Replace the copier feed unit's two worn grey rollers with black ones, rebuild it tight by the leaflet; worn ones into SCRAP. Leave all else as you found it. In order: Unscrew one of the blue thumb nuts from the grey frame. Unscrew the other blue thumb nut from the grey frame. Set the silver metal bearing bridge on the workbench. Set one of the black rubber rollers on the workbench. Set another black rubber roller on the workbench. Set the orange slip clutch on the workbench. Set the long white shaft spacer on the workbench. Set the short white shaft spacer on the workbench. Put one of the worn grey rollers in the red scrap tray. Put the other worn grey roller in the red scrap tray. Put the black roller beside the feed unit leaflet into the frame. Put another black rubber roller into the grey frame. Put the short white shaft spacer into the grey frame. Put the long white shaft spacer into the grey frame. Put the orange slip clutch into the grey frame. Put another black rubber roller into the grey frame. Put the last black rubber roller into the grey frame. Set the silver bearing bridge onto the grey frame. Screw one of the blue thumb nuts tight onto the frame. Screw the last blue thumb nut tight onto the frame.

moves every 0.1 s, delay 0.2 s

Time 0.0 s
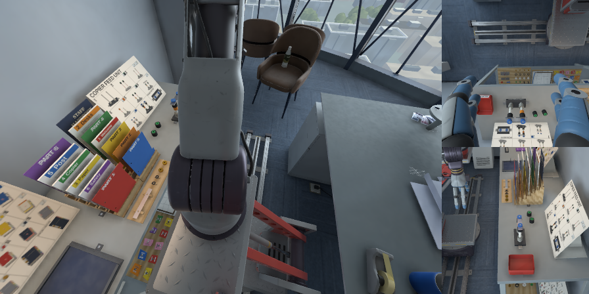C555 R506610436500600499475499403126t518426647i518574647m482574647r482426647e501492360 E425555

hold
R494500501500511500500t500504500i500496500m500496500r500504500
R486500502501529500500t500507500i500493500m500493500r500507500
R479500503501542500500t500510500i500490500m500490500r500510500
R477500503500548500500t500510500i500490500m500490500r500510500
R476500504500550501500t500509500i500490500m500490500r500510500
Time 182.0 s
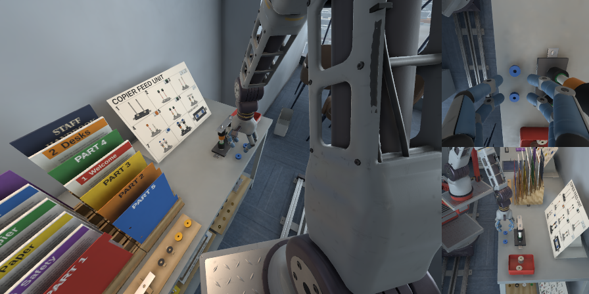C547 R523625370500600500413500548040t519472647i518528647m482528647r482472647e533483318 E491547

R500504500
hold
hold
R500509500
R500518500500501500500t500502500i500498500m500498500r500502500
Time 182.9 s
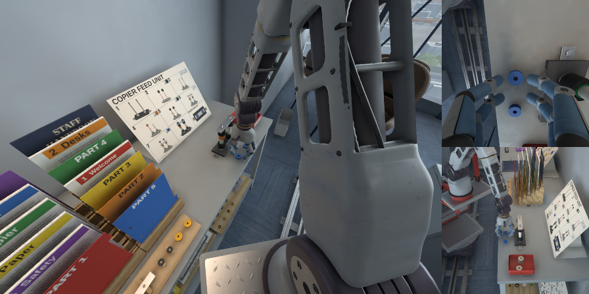C547 R524635370500600500412500548034t519475647i518525647m482525647r482474647e532489325 E491547

Rt500501500i500498500m500498500r500502500
R500501500t500509497i500488496m500488496r500512496
Rt500518492i500475489m500476489r500525489
Rt500523489i500467483m500469484r500531484
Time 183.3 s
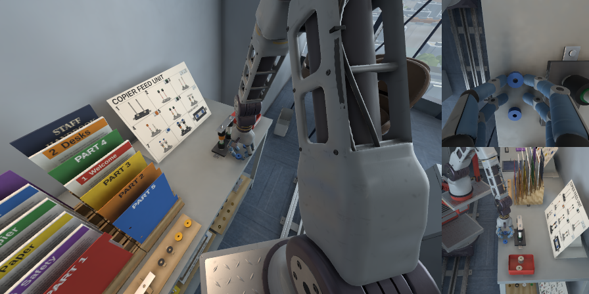C547 R524636370500600500412500548025t519480647i518521647m482520647r482480647e532489326 E491547

R500499500t500519492i500472487m500481491r500519491
R500495500t500518493i500474489m500489496r500511496
R500488500t500516494i500477491m500492497r500508497
R499472500t500514495i500479492m500494498r500507498
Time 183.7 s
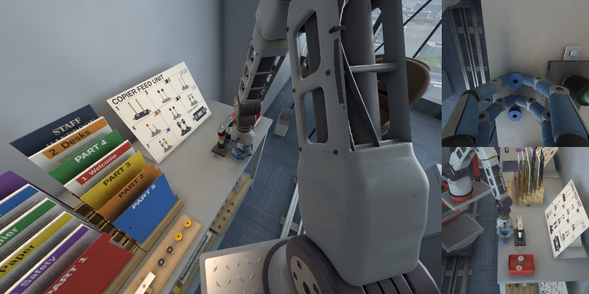C547 R524635370500600500412500548020t519483646i518519646m482505641r482494641e532489325 E491547

R499456500t500512496i500482494m500496499r500504499
R498452501500498500500t500510497i500485495m500499500r500501500
R496456503500493500500t500508498i500489497m500502501r500498501
R492458504500476500500t500506498i500491497m500504501r500496501
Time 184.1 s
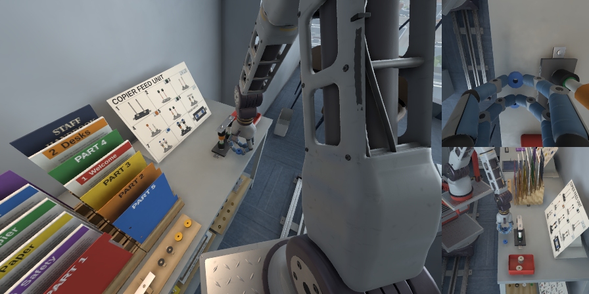C547 R523622370500600500412500548021t519482646i518519646m482506642r482494642e534480315 E491547

R488458505500459500500t500505498i500494498m500506502r500494502
R484459506500450499500t500504499i500495499m500506502r500494502
R480459508500447499500t500503499i500496499m500506502r500494502
R474462510500446499500
